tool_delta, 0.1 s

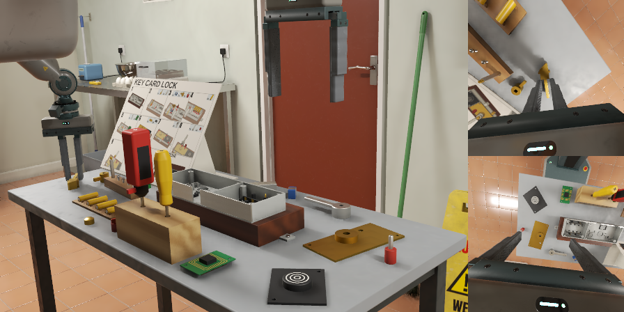R 114 121 924, 0 100 0, -67 0 74, 128. L -462 390 1441, 0 100 0, -99 0 -12, 22. Base. Camera 417, -1 24 97, 100 5 0

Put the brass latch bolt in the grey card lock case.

R500500500500500500500 L500499509500500501500 B500500500
